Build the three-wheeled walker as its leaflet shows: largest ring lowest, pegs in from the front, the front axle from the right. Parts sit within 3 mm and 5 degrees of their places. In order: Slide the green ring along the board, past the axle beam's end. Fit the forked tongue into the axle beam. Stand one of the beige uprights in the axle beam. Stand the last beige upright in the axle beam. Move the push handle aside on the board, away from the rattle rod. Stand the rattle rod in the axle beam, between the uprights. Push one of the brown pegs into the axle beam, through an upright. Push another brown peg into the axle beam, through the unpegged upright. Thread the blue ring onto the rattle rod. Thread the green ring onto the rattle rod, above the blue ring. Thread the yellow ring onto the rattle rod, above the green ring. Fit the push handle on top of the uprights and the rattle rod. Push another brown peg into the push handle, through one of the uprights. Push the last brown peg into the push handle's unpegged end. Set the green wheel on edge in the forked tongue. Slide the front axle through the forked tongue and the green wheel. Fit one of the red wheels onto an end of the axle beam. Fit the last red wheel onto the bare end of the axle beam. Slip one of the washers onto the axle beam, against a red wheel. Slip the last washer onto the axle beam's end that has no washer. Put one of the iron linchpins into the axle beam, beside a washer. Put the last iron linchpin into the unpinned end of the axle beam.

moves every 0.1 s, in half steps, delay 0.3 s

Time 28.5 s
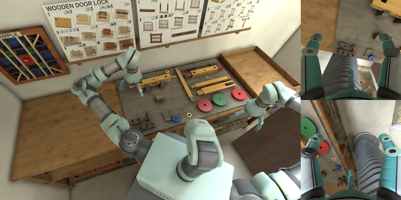C556 R636687340500600501452501412142t500419647i570540646m430541647e659613274 L485681392500600500547500588142t500582647i571459647m429459647e426649367

B499508465
B499506473
B498504480
B499503488
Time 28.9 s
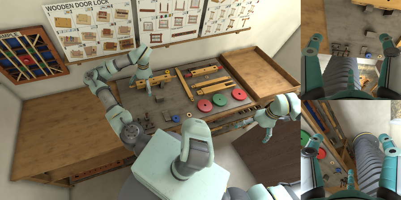C556 R641687327500600501441501419142t500419647i570540646m430541647e655613259 L498681398500600500558500582142t500582647i571459647m429459647e435649380

hold
hold
hold
R501498497
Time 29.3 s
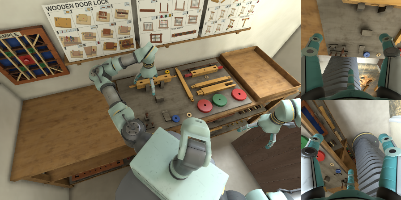C556 R642687323500600501438501421142t500419647i570540646m430541647e653613254 L502681400500600500561500579142t500582647i571459647m429459647e439649384

hold
hold
L496496500501496497500t500494500i495503500m505503500
L491494505501492493500t500488500i489506500m511506500
L483492511501484486500t500489500i490506500m510506500
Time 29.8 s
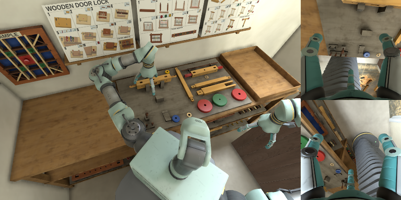C556 R642687323500600501438501421142t500419647i570540646m430541647e653613254 L502681400500600500561500579142t500582647i571459647m429459647e439649384

L475488518502476478500t500491500i491505500m509505500
L467488524504470473500t500494500i490506500m510506500
L464488526504466469500t500495500i491505500m509505500
L462492527503464467500t500495500i497502500m503502500
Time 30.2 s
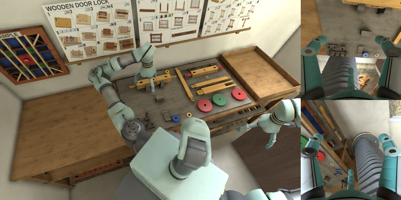C556 R642687323500600501438501421142t500419647i570540646m430541647e653613254 L500681401504600501557497582123t500570647i560465647m440465647e435650382

L459494526503464467500t500493500i498501500m502501500
L459500526500466466500t500497501i490506500m510506500
L457504525502466465500t500501500i498501500m502501500
L457510525501468463500t500499500i497502500m503502500
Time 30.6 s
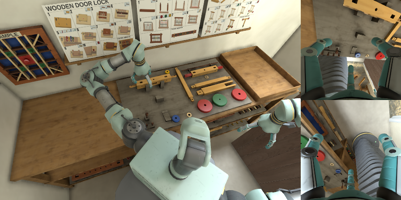C556 R642687323500600501438501421142t500419647i570540646m430541647e653613254 L495680406521598504540488591105t500562647i552470647m448470647e424651373

L453516523499468464500t500497499i504498500m496498500
L451524523498468462500
L449530523497468461500
L446542522495470460500
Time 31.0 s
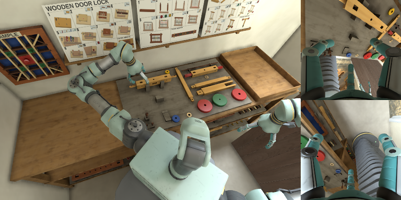C556 R642687323500600501438501421142t500419647i570540646m430541647e653613254 L489681410538592510519482596097t500560647i547473647m453473647e413648361

L444550523495472460500
L442564524491474462500
L441574525488474461500
L441590525483476464500
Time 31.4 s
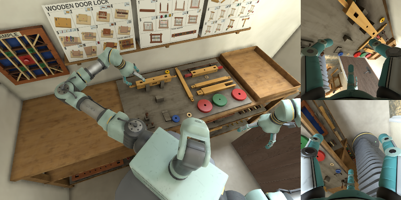C556 R642687323500600501438501421142t500419647i570540646m430541647e653613254 L481686414554583515499483599099t500557647i550471647m450471647e406646349

L443602525477480465500e500534504
L454612529472486472500e516538539
L469614532464492478500
L491600534460498489500
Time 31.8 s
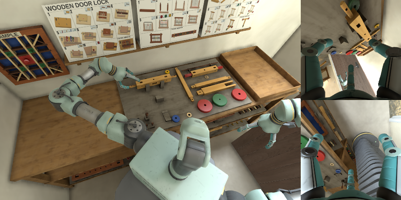C556 R642687323500600501438501421142t500419647i570540646m430541647e653613254 L472699419568571518483492598099t500557647i550471647m450471647e404649344

L511584537457504500500
L529560537457510509500
L543542538457514513500
L553522536460516519500
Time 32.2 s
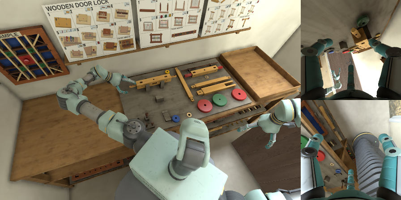C556 R642687323500600501438501421142t500419647i570540646m430541647e653613254 L468716424576565507479514597099t500557647i550471647m450471647e410654357

L556508534465516519500
L551498528473512517500
L537496519480510513500e578504558
L523496508
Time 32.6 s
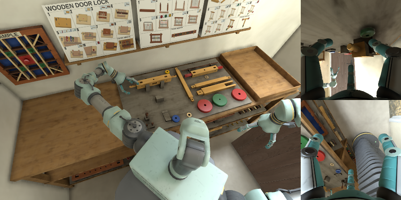C556 R642687323500600501438501421142t500419647i570540646m430541647e653613254 L474724430571569486484535592099t500558647i550471647m450471647e425658374

hold
L504496498
hold
hold
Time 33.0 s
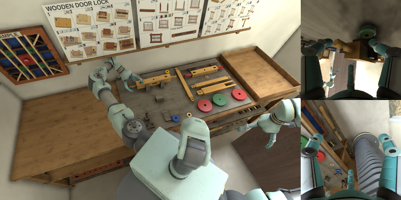C556 R642687323500600501438501421142t500419647i570540646m430541647e653613254 L480724433565572474486544589099t500558647i550471647m450471647e435659381

hold
L503498496
L503500494
L506502490
L506502490
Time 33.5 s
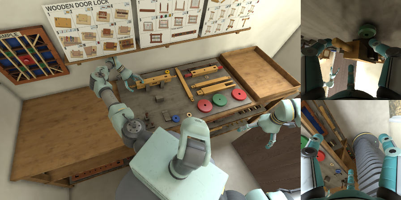C556 R642687323500600501438501421142t500419647i570540646m430541647e653613254 L480724433565572474486544588099t500558647i550471647m450471647e435659382

L508504489
L508504489
L508506489
L508506489
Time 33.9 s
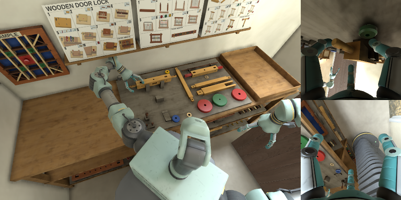C556 R642687323500600501438501421142t500419647i570540646m430541647e653613254 L481725432565572474486545588099t500558647i550471647m450471647e434659381

L508504489
L508504489
L506504490
L506506490
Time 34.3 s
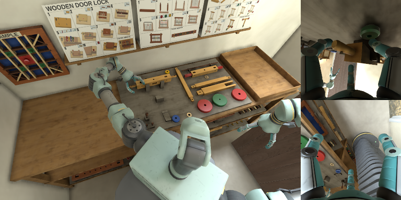C556 R642687323500600501438501421142t500419647i570540646m430541647e653613254 L482727431565572474486545588099t500558647i550471647m450471647e433659381

L503508494501500502500
L502510495
L501510497
L501510497
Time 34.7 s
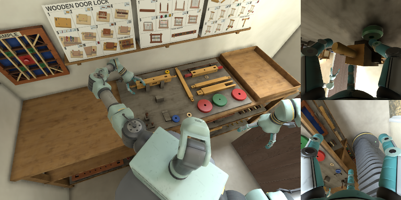C556 R642687323500600501438501421142t500419647i570540646m430541647e653613254 L483728430564572474486544589099t500558647i550471647m450471647e433659380

L501506497
Lt500501500
hold
L501496497
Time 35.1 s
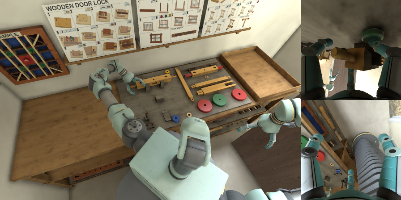C556 R642687323500600501438501421142t500419647i570540646m430541647e653613254 L483730430564572474486544589099t500556646i550471647m450471647e434660381

Lt500503500
hold
Lt500503500
Lt500503500
Lt500503500
Lt500503500
L497498495t500503500
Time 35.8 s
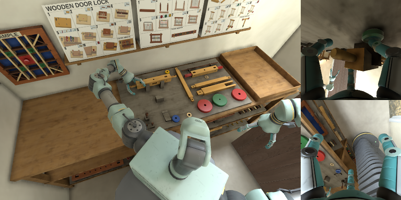C556 R642687323500600501438501421142t500419647i570540646m430541647e653613254 L483730430564572474486544589099t500558647i550471647m450471647e433660381

L486496491497498499500
L473496483t500503500
L463496472
L455496463
L452496460
L446496463
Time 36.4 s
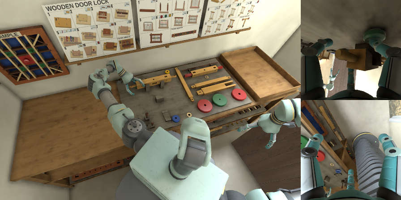C556 R642687323500600501438501421142t500419647i570540646m430541647e653613254 L480730428564572474485545588101t500560647i550471647m450471647e431659379

L443496469t500499500
L440498473t500499500
L440498475
L440498477t500499500
